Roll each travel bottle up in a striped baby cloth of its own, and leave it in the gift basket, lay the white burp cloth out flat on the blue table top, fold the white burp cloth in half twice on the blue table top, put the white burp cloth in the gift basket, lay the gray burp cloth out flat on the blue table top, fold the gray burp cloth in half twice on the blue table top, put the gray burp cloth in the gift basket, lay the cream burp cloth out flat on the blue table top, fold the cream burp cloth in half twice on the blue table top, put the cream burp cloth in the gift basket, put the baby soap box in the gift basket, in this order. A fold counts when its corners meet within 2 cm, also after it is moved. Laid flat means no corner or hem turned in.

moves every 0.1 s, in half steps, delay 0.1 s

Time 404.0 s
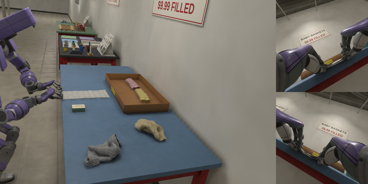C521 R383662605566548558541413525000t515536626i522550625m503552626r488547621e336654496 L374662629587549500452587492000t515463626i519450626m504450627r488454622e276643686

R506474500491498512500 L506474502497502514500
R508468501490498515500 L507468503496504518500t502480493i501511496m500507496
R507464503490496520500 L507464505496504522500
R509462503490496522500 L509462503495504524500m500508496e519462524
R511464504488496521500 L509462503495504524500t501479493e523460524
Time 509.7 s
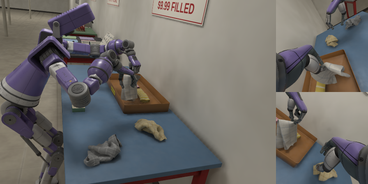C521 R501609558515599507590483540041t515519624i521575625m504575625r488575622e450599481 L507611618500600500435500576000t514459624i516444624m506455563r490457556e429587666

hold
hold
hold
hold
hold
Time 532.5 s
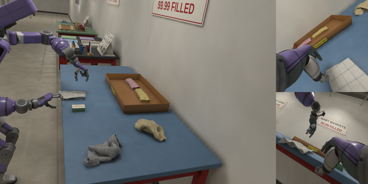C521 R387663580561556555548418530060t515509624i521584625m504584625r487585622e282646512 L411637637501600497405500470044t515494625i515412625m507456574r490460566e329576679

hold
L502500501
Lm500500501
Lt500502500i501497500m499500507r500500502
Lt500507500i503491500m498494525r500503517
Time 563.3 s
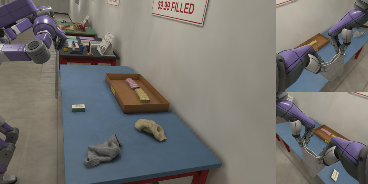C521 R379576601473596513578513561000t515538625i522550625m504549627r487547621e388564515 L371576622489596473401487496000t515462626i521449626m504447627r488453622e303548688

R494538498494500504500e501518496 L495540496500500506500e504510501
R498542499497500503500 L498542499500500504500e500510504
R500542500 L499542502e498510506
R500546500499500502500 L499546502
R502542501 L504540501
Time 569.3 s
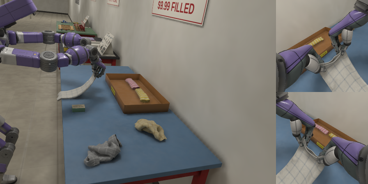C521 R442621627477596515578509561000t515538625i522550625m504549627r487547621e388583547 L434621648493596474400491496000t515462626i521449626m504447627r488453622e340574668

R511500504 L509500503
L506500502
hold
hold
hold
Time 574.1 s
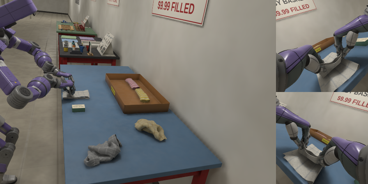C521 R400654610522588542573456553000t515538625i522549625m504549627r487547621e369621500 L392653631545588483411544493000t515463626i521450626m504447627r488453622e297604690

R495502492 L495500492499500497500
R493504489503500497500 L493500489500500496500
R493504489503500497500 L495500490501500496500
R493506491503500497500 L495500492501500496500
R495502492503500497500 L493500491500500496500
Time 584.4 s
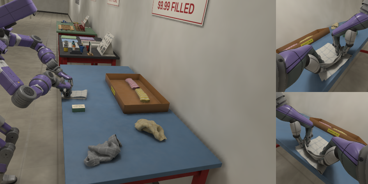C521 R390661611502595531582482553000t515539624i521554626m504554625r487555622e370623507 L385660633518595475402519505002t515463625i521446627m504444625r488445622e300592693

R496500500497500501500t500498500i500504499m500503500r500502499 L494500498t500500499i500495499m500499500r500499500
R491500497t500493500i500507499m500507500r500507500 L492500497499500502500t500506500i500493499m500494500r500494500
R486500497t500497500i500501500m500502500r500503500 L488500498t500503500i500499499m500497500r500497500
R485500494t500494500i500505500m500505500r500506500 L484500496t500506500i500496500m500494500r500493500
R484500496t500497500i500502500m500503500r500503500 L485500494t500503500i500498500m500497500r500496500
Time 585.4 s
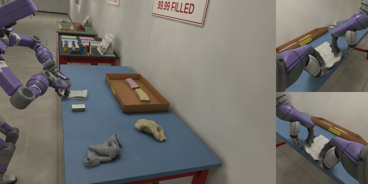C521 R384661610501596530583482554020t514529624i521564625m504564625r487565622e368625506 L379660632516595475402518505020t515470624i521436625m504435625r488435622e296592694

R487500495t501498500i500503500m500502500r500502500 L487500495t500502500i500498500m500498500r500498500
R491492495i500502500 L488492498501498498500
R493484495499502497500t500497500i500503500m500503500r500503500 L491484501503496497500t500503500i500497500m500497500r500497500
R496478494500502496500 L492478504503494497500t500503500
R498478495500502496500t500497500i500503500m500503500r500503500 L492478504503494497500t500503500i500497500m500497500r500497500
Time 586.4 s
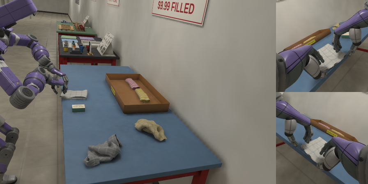C521 R381654607506596529583479552031t515524624i521569625m504570625r487570622e369624505 L375654632521596479402521499031t514476624i521431625m504430625r488430622e291591695

hold
L500500500502498501500t501503500i500497500m500497500r500497500
L505506498506492500500
L508512496509486499500i500497500m500497500r500497500e529514490
L510514495511482498500t500503500i500497500m500497500r500497500
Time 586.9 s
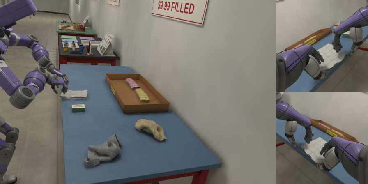C521 R381654607506596529583479552031t515524624i521569625m504570625r487570622e369624505 L376655632522596485403522494037t515479624i521427625m504427625r488427622e294593694

L510512497514480497500t500503500i500497500r500497500
L508512496514480497500t500504500i500496500m500496500r500496500
L508512496511484498500
L504516495507490498500
L499516497
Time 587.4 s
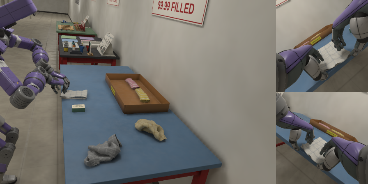C521 R381654607506596529583479552031t515524624i521569625m504570625r487570622e369624505 L378658631526597497405525483045t515483624i521423625m504423625r487422622e302599691

L494518500
L494516500
L492512499
L489506500
L487502501
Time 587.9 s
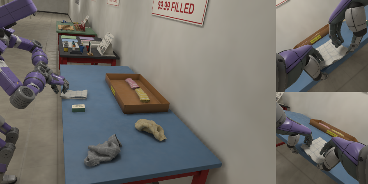C521 R381654607506596529583479552031t515524624i521569625m504570625r487570622e369624505 L375662631526597497405525483045t515483624i521423625m504423625r487422622e301601690

L487502500
L487502500
L489502500
L491502501
hold
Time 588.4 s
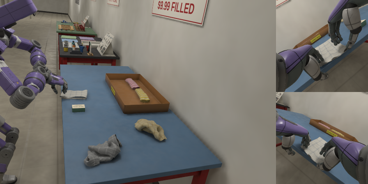C521 R381654607506596529583479552031t515524624i521569625m504570625r487570622e369624505 L373662631526597497405525483045t515483624i521423625m504423625r487422622e298601691

L500500500
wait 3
L500502500
L500506500
L500508500
L500508500
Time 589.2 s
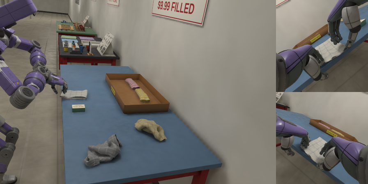C521 R381654607506596529583479552031t515524624i521569625m504570625r487570622e369624505 L373663631526597497405525483045t515483624i521423625m504423625r487422622e298602691

L500508500
L500510500
L500510500
L500512500
L500510500m501500501
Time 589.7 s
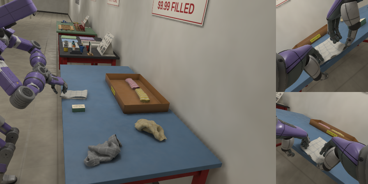C521 R381654607506596529583479552031t515524624i521569625m504570625r487570622e369624505 L373664631527596497405526483045t515483624i521423625m504423624r487422622e298603690

hold
hold
Li500500501
Lm500499502
hold
Li500499500
Lm500499502
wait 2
L498496499
L500480500
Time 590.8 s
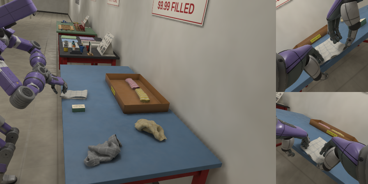C521 R381654607506596529583479552031t515524624i521569625m504570625r487570622e369624505 L373663631526596498405526483046t515483624i521423626m504422626r487422622e298602690

L506472500m500499501
L511472500499504502500m500500499
L515480501498508499500m500501499
L516490504497512497500m500501499
L517498506496514494500
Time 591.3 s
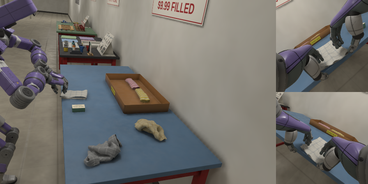C521 R381654607506596529583479552031t515524624i521569625m504570625r487570622e369624505 L376658631527596495404526487046t515483624i521423626m504423626r487422622e298599692

L517500506496512494500
L511500504499508497500
hold
hold
hold
R503506499499502497500t500498500i500503500m500502500r500503500 L499502502498502499500m500499500
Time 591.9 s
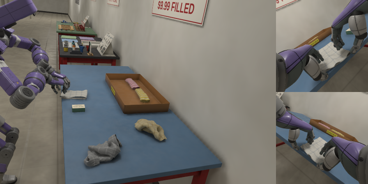C521 R381654607506596529583479552031t515524624i521570625m504570625r487570622e369624505 L378658632528596492404528493046t515483624i521423626m504423626r487422622e296598692

R505514498498502495500t500497500m500503500 L500506504498506499500t500501501i500499500r500499500
R507516498496502492500t500496500i500504500m500504500r500504500 L502506507500506500500
R509516499496502492500 L502506507502506501500t500501500m500499500r500499500
R509516499498502493500t500496500i500504500m500504500r500504500 L500506504500508500500
R506518500498502493500i500502500m500502500r500502500 L500506504500508500500t500501500i500499500m500499500r500499500
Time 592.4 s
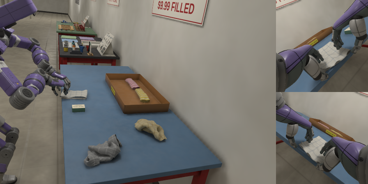C521 R384658607512596526582475551042t515518624i521575625m504576625r487576622e368626506 L378660634528595490404528499048t515485624i521422626m504421626r487421622e295597693

R504518500498504493500t500495500i500505500m500504500r500505500 L502506505500508500500t500501500
R506516500498504493500 L502506505500506500500
R504514500 L501510503
R502514501499500497500 L500512500
R500516500 L500514500e505502498
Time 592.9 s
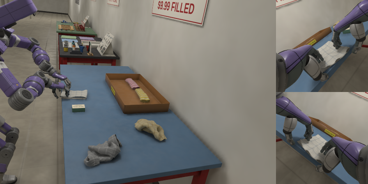C521 R385662606517595525582472550050t514514624i521579625m504579625r487580622e366628506 L379662634527596489404528502049t515485624i521421626m504421626r487421622e294597693

R500514500 L500514500
hold
hold
R500500500 L500500500
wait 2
R500502500 L500502500
hold
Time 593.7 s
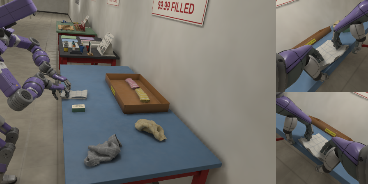C521 R385664606517595525582472550050t514514624i521579625m504579625r487580622e365628506 L379664634528595489404528502049t515485624i521421626m504421626r487421622e295598693

R500502500 L500504500
R500502500
R500504500 L501504498
L499504497
R498504499505500493500 L496506499498500493500
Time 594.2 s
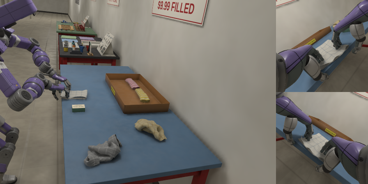C521 R385664606517595525582472550050t514514624i521579625m504579625r487580622e365629506 L379664634528595489404528502050t515485624i521421626m504421625r487421622e295598693

R495506496509498486500 L492506497499500485500
R493508495511498483500 L491508497499498480500
R495506496511498483500 L489506496499498478500
R495506496513498483500m501500500 L488506498499498478500
R495506496513498483500 L489508496499498480500m500501499
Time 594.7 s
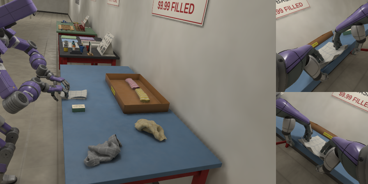C521 R384665606530589534576456548050t514514624i521579625m504580625r487580622e360632502 L377665633544589489410544501050t515485624i521421626m504420626r487421622e288604692

R492508497511498483500 L489510496499496480500m500501499
R494508498511498483500 L489510494499496478500
R495508496513498483500m499500500 L489508496499498478500
R495510496513498483500 L489510496499498478500m500501500
R495508496513498483500 L489510496501498479500
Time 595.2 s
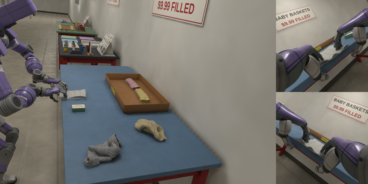C521 R383667605543578544566439543051t515514624i521579625m504580625r487580622e353635498 L374668632561578490421562498050t515485624i521421626m504420625r487421622e282612689

R494506498511498483500 L491510495501498479500
R495508496511500483500 L491510495499498478500
R496508499513500483500 L493510495499498480500
R498508499513498483500 L493510495501498481500m500502500
R498510499513498483500 L493510495501498479500
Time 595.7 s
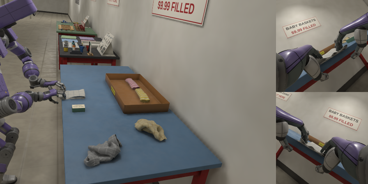C521 R382669605553567552557426537051t515514624i521579625m504580625r487580622e348638497 L373669631574567491433574497050t515485624i521420626m504420625r487421622e280618685

R498510499513498483500 L495512496501498479500
R498508499510498484500 L497512497501498481500
R500504500506498489500 L499508497500498489500i500501499m500503500
Rm501498500
R500500500 Lm500504500
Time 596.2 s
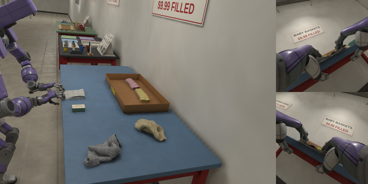C521 R382670605559557557548418532051t515514624i521580625m504580625r487580622e346639498 L373670630582556492443582496051t515485624i521420625m504419626r487421622e280622682

Li500502500m500505500
hold
R498502499 L498502499
L494504498m501505499
R496502499 L494504498
R496502499 L494504498
R496502499m499498499 L492502497m500505499
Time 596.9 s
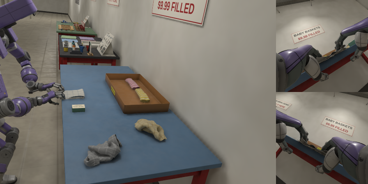C521 R382670605559557557548418532051t515514624i521580625m504580626r487580622e346639498 L372670630582556493443582496050t515485624i521421625m504420626r487421622e280623682

R496500499 L492502497m500506499
hold
Li499502501
Rm500498500
hold
Li500501500
Rt500502500i500498500m501497500r500497500 L502504501500500500500t500498500i500503500m500503500r500502500
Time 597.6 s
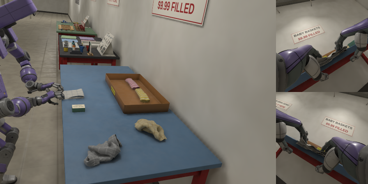C521 R381670605559557557548418532051t515514624i521580625m504580625r487580622e346639497 L371670630582556492443582497049t515485624i520421626m504421625r487421622e279622682

R503498503503500499500t501503500m501499500r500494500 L508500501501500498500t500496499i500504499m500502499r500507500
R507494505503500497500t501508500i500496500m500498500 L516496497501500498500t500499500m500501500r500502500
R511492506504500495500t500504500i500496500m500496500 L518492498501500496500t500499500r500504500
R511492506504500495500t500502500i500498500m500499500r500497500 L518492498500500494500t500494500i500504500m500502500r500503500
R511492504504500495500t500507499i500495500m500497500r500496500 L515492499500500494500t500496500m500504500
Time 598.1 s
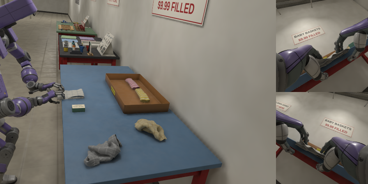C521 R383668606561554559545416530041t515520624i521575625m504576625r487574622e346639498 L374668629584553493447584497043t515482624i520426625m504422625r487427622e281624681

R509492503502500494500t500503500i500496500m500496500r500496500 L513492499500500494500t500496500i501504500m500505500r500504500
R506492502501500496500t500503500i500495500m500495500 L509492499t500497500i501504500m500505500
R500494500t500502500i500496500m500495500r500497500 L502494501t500496500i500505500m500505500r500504500
R498494499t500503500i500496500m500495500r500497500 L497494501t500496500m500505500
R498494499t500503500i500496500m500495500r500496500 L496494499t500496500i500504500m500505500r500504500
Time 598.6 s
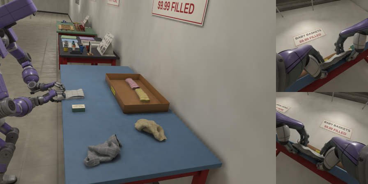C521 R384666606562551559543415529028t515526624i521568625m504569625r487568622e347639499 L376666629586551493449586497028t515475624i521433625m504431625r487432622e282624681

R498494499t500503500i500496500m500495500 L498494499t500501500m500505500
R498496499t500503500i500496500m500495500r500496500 L498494499t500497500m500501500r500505500
R497496497t500503500i500496500m500496500 L497494501t500490498i500505499m500502499r500505500
R497494497t500503500i500496500m500495500r500496500 L498494499t501483496i499509498m500503499
Rt499503500i500497500 L498496499t501484496i499509498m500505499r500503500
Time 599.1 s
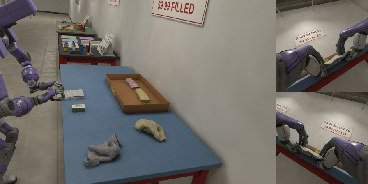C521 R383665606562551559543415529018t516529624i521562625m504562625r487563622e346639498 L375665629586551493449586497014t516467623i521440624m504435624r487439622e281623682

R498498499499500502500t499504500i500496500m500496500r500496500 L498496499499500502500t500490497r500502500
R498498499t500504500 L499498502500500504500t500491497i500504499m500504499r500503500
R498498499499500504500t500504500i500496500m500497500r500496500 L499498502t500492497i500505498r500503500
R498498499497500503500t500504500 L498498499501500503500t500497499i500503499m500501500
R498498499497500503500t500502500r500495500 L498498499499500504500t499502501i500501500m500499501r500502500
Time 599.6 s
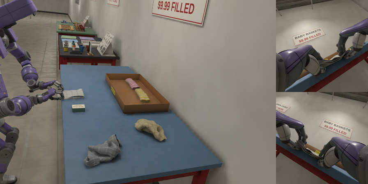C521 R383664605561553559545416530007t515535624i521557625m504557625r487557622e346639497 L374664629584553493447585497004t517461622i520443624m504440624r487442622e280622682

R498496499t501508497i500495498m500497499r500494500 L498498499499500504500t499501501
R498498499499500502500t502515495i499491497m500495498r500494500 L498498499499500504500
R498498499499500502500t502515495i499491497m500495498 Lt500499500i500502500m500501500r500501500
Lt500498500
Ri500490496m500495498 Lr500501500
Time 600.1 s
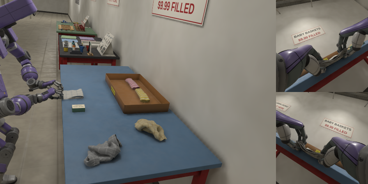C521 R382664605560555558546417531001t515539623i521555625m504556625r487552622e346638497 L374664629583555492444583496005t516462623i520443625m504440624r487444622e280622683

R500502500t502514495 Li500502500m500501500r500501500
Lt500497499m500502500r500502500
Li500503499
Rt501514495r501498499
Li500503499m500501500
Rm501494498
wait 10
Lt500499500i500501500r500499500
Lt499500502i500502501m500503501r500505499
Lt499499501i500503500m500504500r500506499
Lt499497501i500505500m500505500r500506500
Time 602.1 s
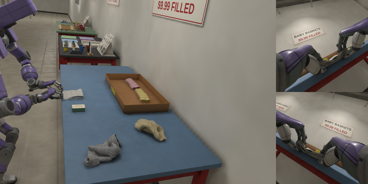C521 R382664605560555558546417531001t516539624i522555625m504555625r488551622e346638497 L374664628583555492445583496005t516464625i521444626m504444626r487449622e280622683

Lt499494500i500506500m500506500r500504500
Lt500493499i500507499
Lt500496499i500508498m500507499
Lt500492498i500505498m500504498
Lt500485495i499509497m500505497
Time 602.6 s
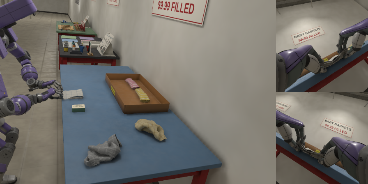C521 R382664605560555558546417531001t516539624i522555625m504555625r488551622e346638497 L374664628583555492445583497003t516466626i521448626m504447627r487451622e280621683

Lt501477493i499511496m501507496
Lt501474491i499513495m501508496
hold
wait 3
R502492501497500503500 L499496502500500504500
R504482501495498507500 L501486503499500508500
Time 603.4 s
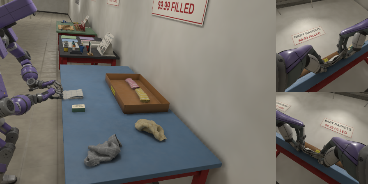C521 R382664605560555558546417531001t516539624i522555625m504555625r488551622e346638496 L374664628583555492445583497002t516464626i522448626m504446627r487451622e280621683

R506470500494496511500 L503472503498500512500
R508462501491496512500 L506460502498500516500
R512452502490496516500e534474493 L512452502497500520500
R518448504489498519500 L518446504496500522500
R521444506486498520500 L521442506498502523500e519454524
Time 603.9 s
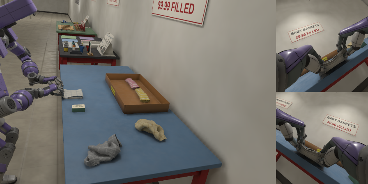C521 R384655606551566555554425538001t516539623i522555625m504555626r488550622e353633494 L375655629575566491434575495001t516464626i522448626m504447627r487452622e280614688

R525444507486498520500 L524444505498502523500m500508496
R528446506486500520500 L528446506497500525500
R528448504486500520500 L528448504497500525500
R528448504489498519500e552452515 L528448504497502525500m501508496
R528448504489498519500 L528448504496502522500
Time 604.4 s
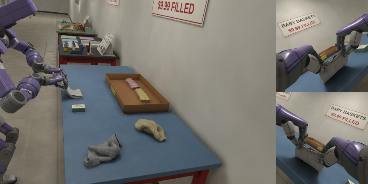C521 R390641607538580547566441547001t516539623i522555625m504555625r488550622e366623498 L382641630559580489419559494001t516464626i522449626m503447627r487452622e287603692

R529448502489500519500 L529448502496502522500
R530450500489500517500 L527450501497500520500
R530448498491498518500 L528448500495500519500
R527448497491498518500 L527448495495502519500e542452501
R524448494491498518500 L524448494495502519500
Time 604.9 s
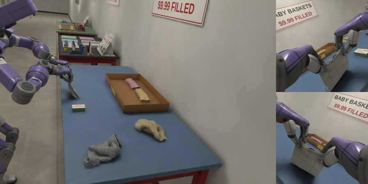C521 R398628607523589539574458553001t516539624i522555625m505555625r488550622e377610501 L389627630543589485410543494001t516464626i522449626m504447626r487452622e297591694

R518446492492498516500 L518446492496500518500
R514444486493500514500e523448502 L511444487496500516500
R508444484493500512500 L508446484497500514500
R504450484494500511500 L504450484498502512500
R501460485495500509500 L501460485498502510500
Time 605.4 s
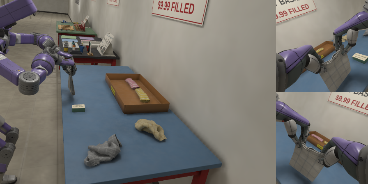C521 R401613603510594533578472556001t516539624i522555625m505555625r488550622e382598502 L392612627529594482404528493001t516464626i522449626m504447626r487452622e306582692

R500468487498500506500 L500470489499500508500
R500480489499500504500 L499480491
R500490496 L500488496499500502500
hold
hold
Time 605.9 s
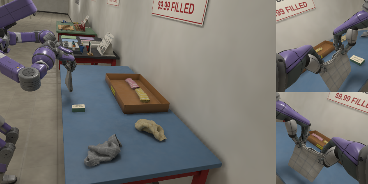C521 R400608601507595531579475556001t516539624i522555625m505555625r488550622e383595501 L392607625525595481403524493001t516464626i522449626m504447626r487452622e309579691

hold
hold
hold
hold
hold
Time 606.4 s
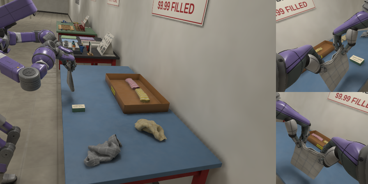C521 R401608601507595531579475556001t516539624i522555625m505555625r488550622e383595501 L392607625525595481403525493001t516464626i522449626m504447626r487452622e309579691

hold
hold
hold
B503502500
B509506500
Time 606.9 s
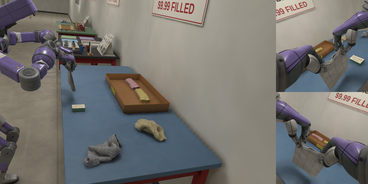C521 R401608601507595531579475556001t516539624i522555625m505555625r488550622e383595501 L392607625525595481403525493001t516464626i522449626m504447626r487452622e309579692

R502500501 B516512500
B523517500
B530522501
B536526501
B541530501
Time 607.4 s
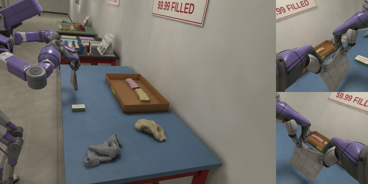C521 R408607613507595532579475556001t516539624i522555625m505555625r488550622e392595515 L399607636526595481403525493001t516464626i522449626m504447626r487452622e318579705

B545533500
B549536500
B550537501
B551538501
B552538501
